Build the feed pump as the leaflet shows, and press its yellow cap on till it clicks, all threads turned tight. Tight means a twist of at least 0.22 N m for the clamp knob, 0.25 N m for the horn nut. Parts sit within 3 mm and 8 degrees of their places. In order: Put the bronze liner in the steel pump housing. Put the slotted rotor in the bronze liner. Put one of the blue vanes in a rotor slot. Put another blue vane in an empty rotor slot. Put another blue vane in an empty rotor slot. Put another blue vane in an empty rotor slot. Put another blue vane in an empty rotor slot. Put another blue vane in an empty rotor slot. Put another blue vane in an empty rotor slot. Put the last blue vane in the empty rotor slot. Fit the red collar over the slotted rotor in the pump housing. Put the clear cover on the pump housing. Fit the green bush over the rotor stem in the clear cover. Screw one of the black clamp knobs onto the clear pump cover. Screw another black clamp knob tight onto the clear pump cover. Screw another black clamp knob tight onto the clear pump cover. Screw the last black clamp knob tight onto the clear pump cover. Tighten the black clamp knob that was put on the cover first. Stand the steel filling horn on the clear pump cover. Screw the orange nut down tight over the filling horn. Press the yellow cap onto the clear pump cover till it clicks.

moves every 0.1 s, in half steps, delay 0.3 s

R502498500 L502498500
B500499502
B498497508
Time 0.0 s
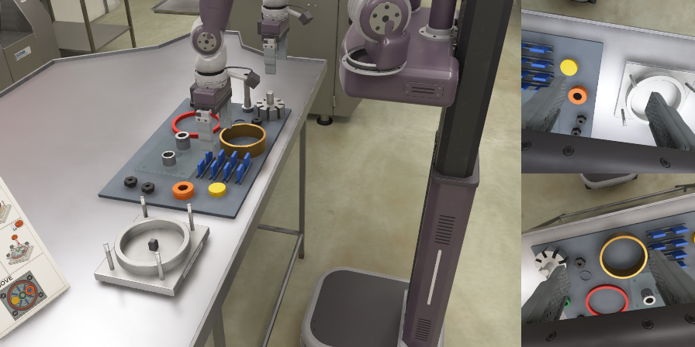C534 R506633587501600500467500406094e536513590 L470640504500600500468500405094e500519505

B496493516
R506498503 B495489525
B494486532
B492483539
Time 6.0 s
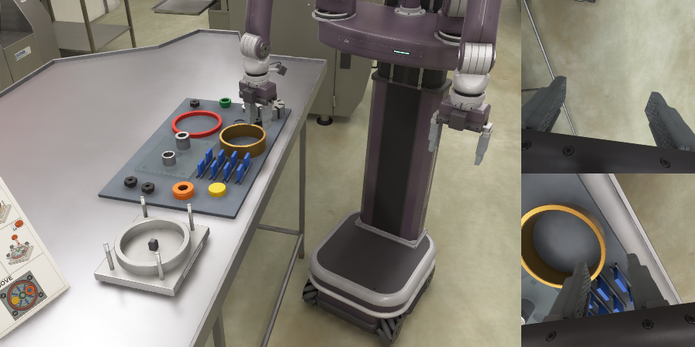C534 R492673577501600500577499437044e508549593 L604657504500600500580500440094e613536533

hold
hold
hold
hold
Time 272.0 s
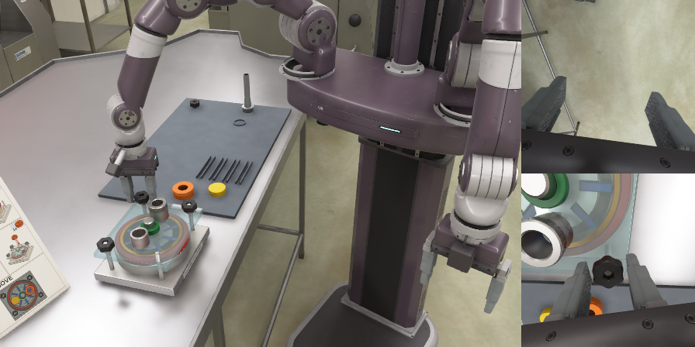C534 R423677499500600501400500497043e459562513 L572657402500600500579500439094e581536430

R502498502500396500500
R502498502500396500500
R502498502500398500500
R502498502500398500500
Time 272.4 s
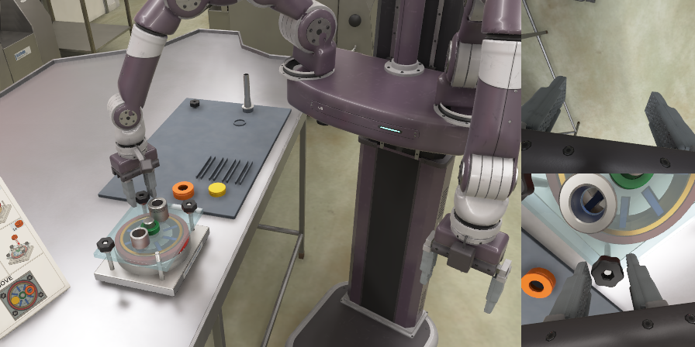C534 R423677499500600500431500427043e459561514 L572657402500600500579500439094e581536430

R502498502500396500500
R502498500500396500500
R502498500500396500500
R502498502502396500500
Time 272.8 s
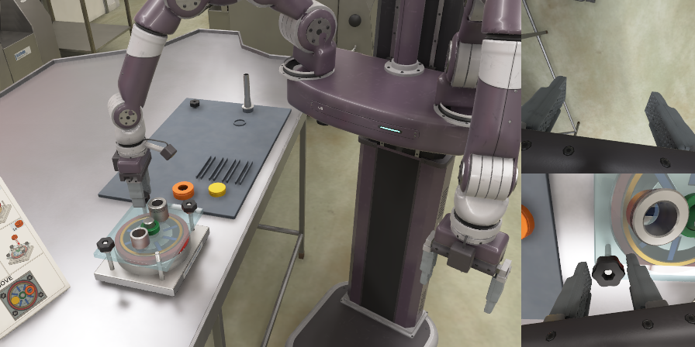C534 R423677499500600500502500400043e459561514 L572657401500600500579500439094e581536430

R502498502502398500500
R502498500500396500500
R500498500500396500500
R500498502500398500500
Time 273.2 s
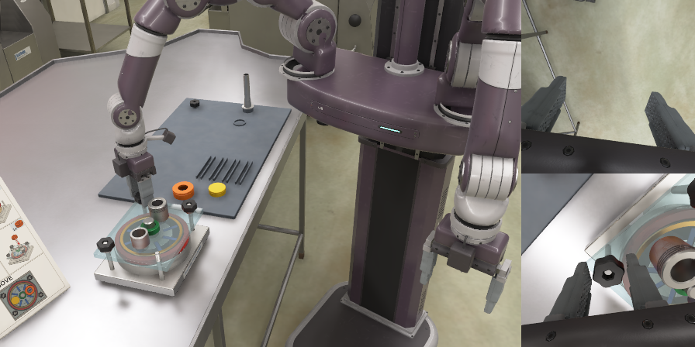C534 R423677499500600500572500431043e458561514 L572657401500600500579500439094e581536430

R502498502500396500500
R502498500500396500500
R502498500500396500500
R502498500500396502500
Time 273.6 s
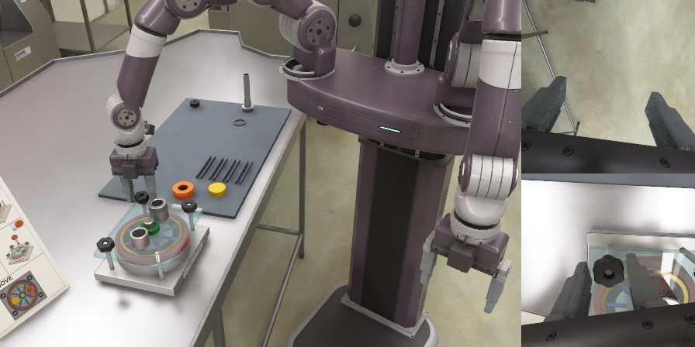C534 R423677499501600500600499502043e458562514 L572657401500600500579500439094e581536430

R502498502500398502500
R502498502500398500500
R502498502500406500500
R500498500500444500500
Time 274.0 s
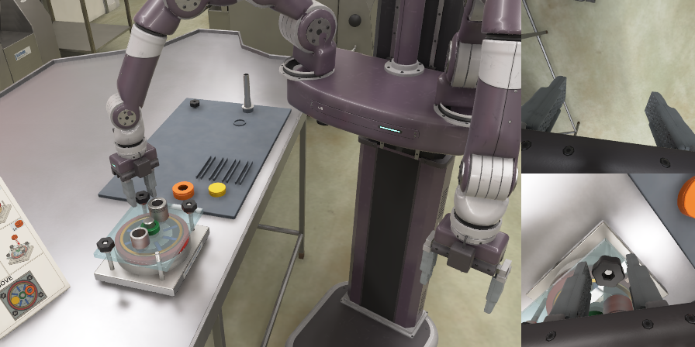C534 R423677499500600500569499573043e459562514 L572657401500600500579500439094e581536430

hold
hold
R502498502500500500460
R502498502500500500460
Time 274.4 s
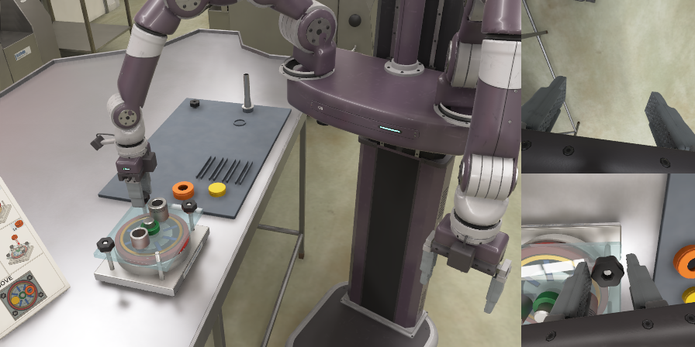C534 R423677499500600500513500599043e458562514 L572657402500600500579500439094e581536430

R502498502500500500460
R502498502500500500490
R502498502500502500490
R502498500500528500490
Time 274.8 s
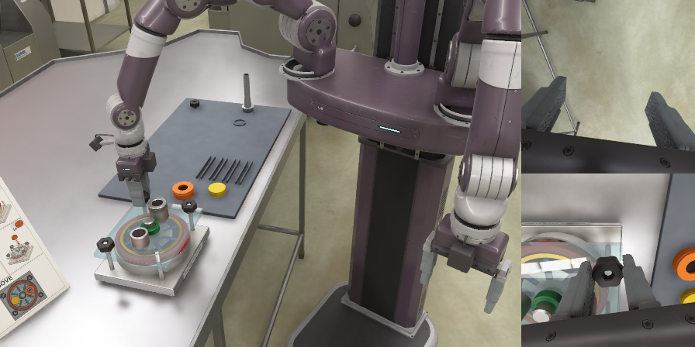C534 R423677499501600501512499599035e458562514 L572657401500600500579500439094e581536430

R502498502500570500500
R502498500498596500500
R502498500500602500500
R502498500500602500500
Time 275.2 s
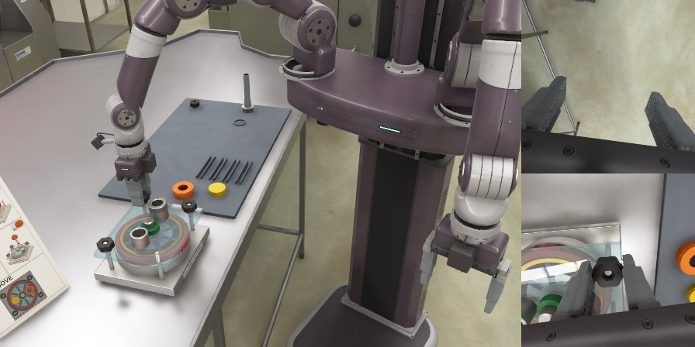C534 R423677499501600501527499596035e458562514 L572657402500600500579500439094e581536430

R502498500500604502500
R502498500500604502500
R502498500500604502500
R502498500500604502500
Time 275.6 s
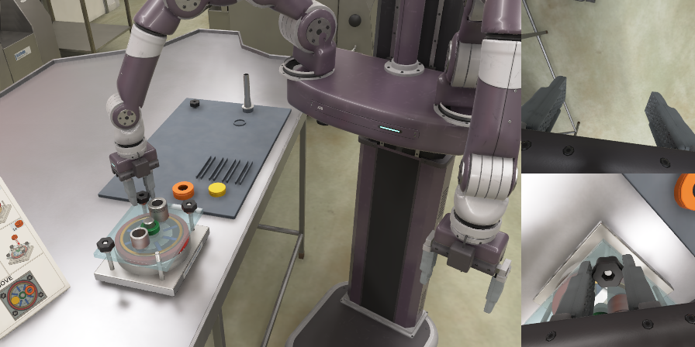C534 R423677499501600500587499550035e458562514 L572657402500600500579500439094e581536430

R502498500500604502500
R502498500500604502500
R502498500500604502500
R500498500500604502500
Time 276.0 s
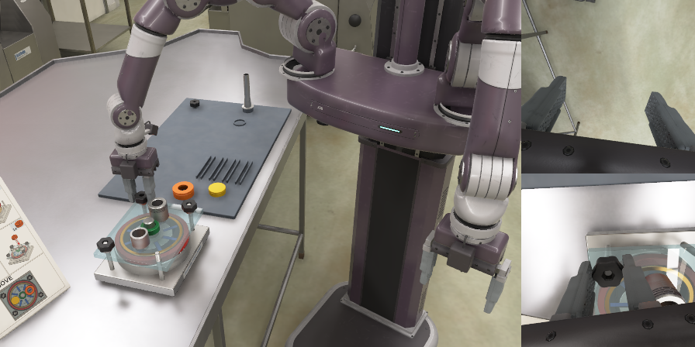C534 R423677499501600500597499474035e458562514 L572657402500600500579500439094e581536430

R500498500500604502500
R500498500500602502500
R500498500500604500500
R500498502500604500500
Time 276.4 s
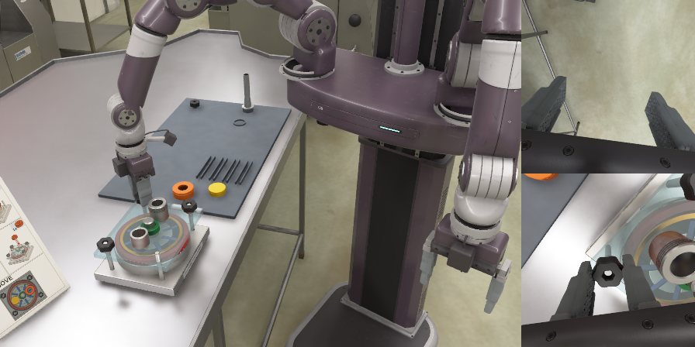C534 R423677499501600500550500413035e458562514 L572657402500600500579500439094e581536430

R500498502500604500500
R500498502500604500500
R500498502500602500500
R500498502500602500500
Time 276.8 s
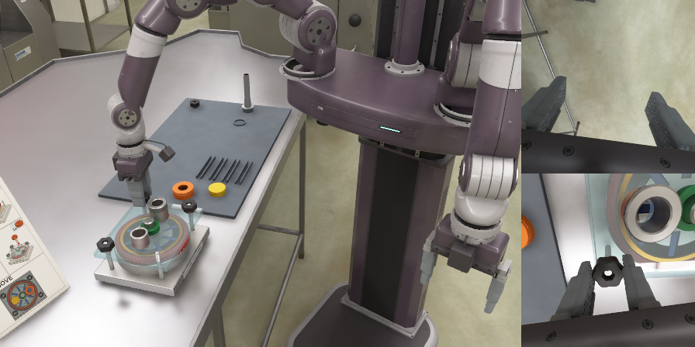C534 R423677499501600500473500404035e458562514 L572657401500600500579500439094e581536430

R500498502500602500500
R502498502500604500500
R502498502500604500500
R501498504500604500500
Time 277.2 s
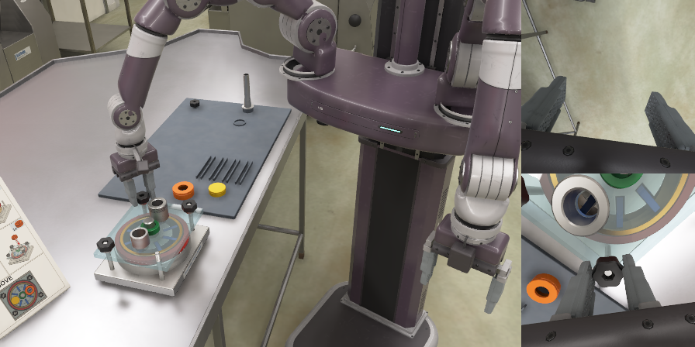C534 R423677499500600500413500450035e459562514 L572657401500600500579500439094e581536430

R501498504500604500500
R501498504500604500500
R502498502500604500500
R504498502500576500500
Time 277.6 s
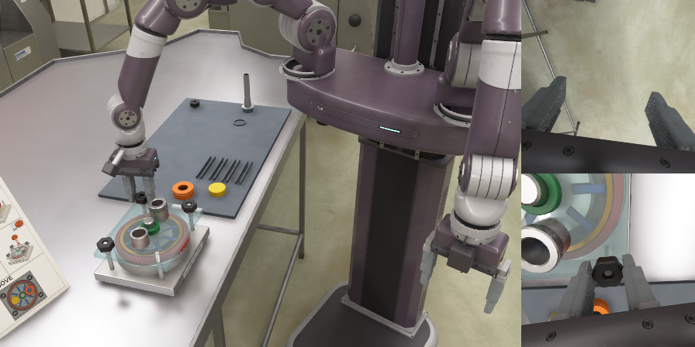C534 R423677499500600500403500526035e459562514 L572657401500600500579500439094e581536430

R504498502500534500500
hold
hold
R504498502500500500510
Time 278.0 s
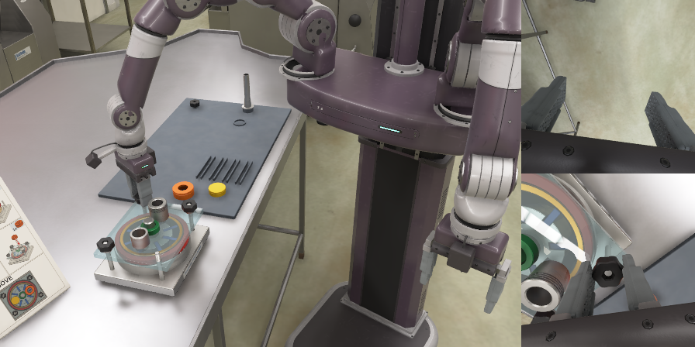C534 R423677499500600500437500578035e459562514 L572657402500600500579500439094e581536430

R504498502500500500508
R502498502
hold
R500498500500490500500
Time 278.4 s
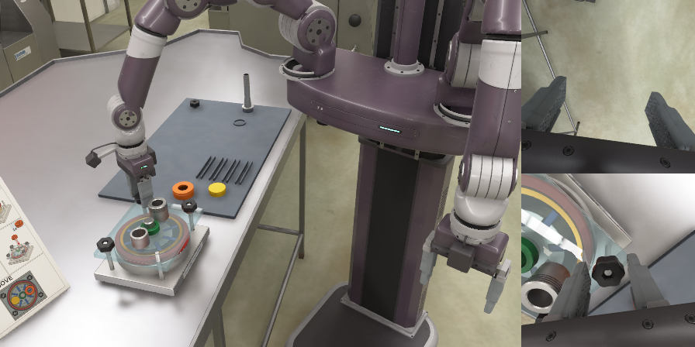C534 R423677499500600500439500579044e459562514 L572657402500600500579500439094e581536430

R502498500500452500500
R502498502500414500500
R502498502500398500500
R502498500500396500500
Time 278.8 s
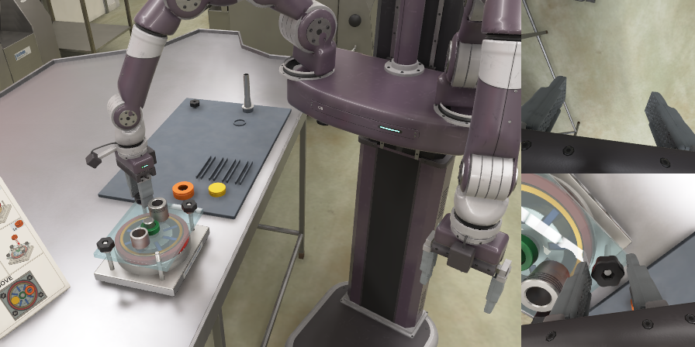C534 R423677499500600500433500574043e459562514 L572657401500600500579500439094e581536430

R502498500500396500500
R502498502500396500500
R502498502500398500500
R502498500500398500500
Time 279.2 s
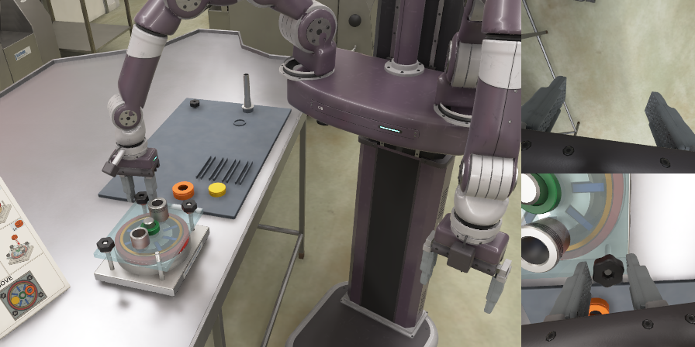C534 R423677499500600500400500507043e459562514 L572657402500600500579500439094e581536430

R502498500500396500500
R502498500500396500500
R502498502500396500500
R500498502500396500500
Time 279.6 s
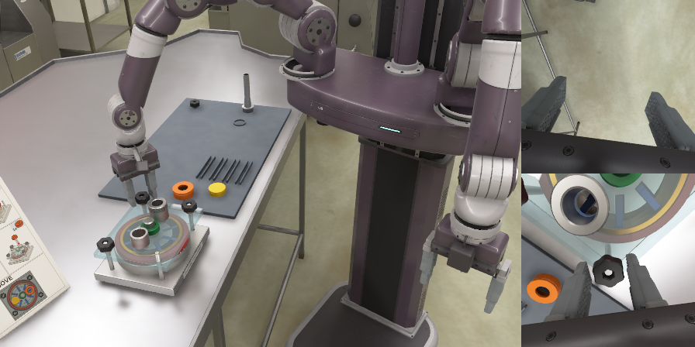C534 R423677499500600500424500435043e459562514 L572657402500600500579500439094e581536430

R500498502500398500500
R502498500500396500500
R502498500502396500500
R502498500502396500500
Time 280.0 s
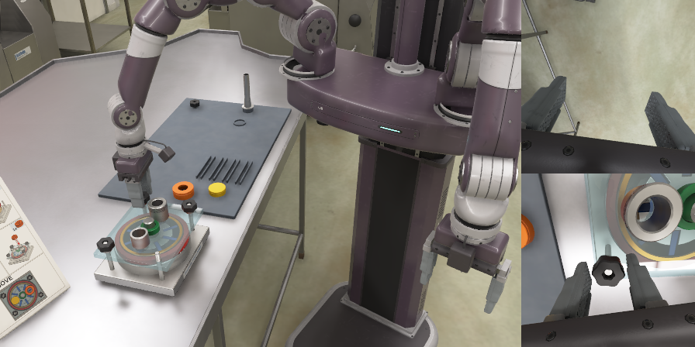C534 R423677499500600500493500400043e458562514 L572657401500600500579500439094e581536430

R502498502500396500500
R502498502500398500500
R502498502500396500500
R502498500500396500500
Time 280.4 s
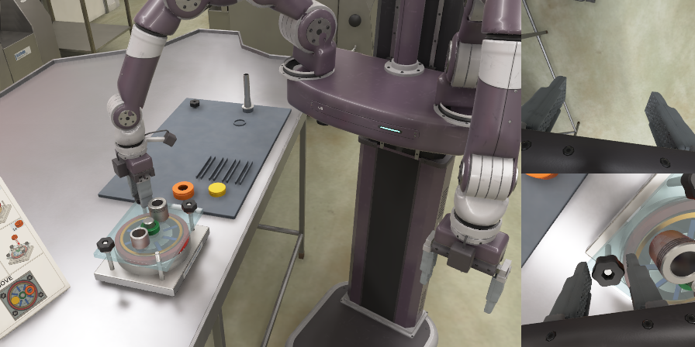C534 R423677499500600500565500424043e458562514 L572657401500600500579500439094e581536430

R502498500500396500500
R502498500500396500500
R502498502500396500500
R502498502500398500500
